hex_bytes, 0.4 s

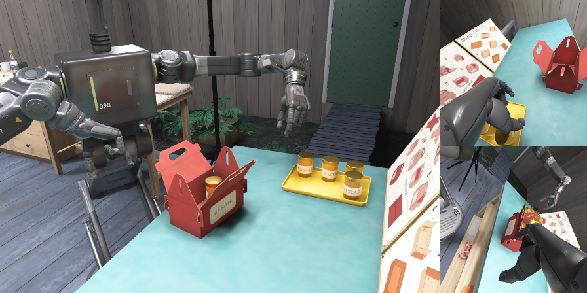R -287 362 726, 18 97 -18, 72 0 70, 57, tips 15 -2 124, 15 96 126, 7 44 74, -10 41 66, -21 39 60. L 178 365 956, -31 95 -6, -16 1 99, 35, tips 15 -12 124, 15 -81 126, 6 -43 74, -10 -40 66, -22 -39 60. Base. Camera 554, -2 40 92, 100 5 0

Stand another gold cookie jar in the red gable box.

7FC80480280080080067A80080080080080080080080080080080080080080080036F8A9A298169AD7A6A22800800800800800800800800800800800800800800800800800800
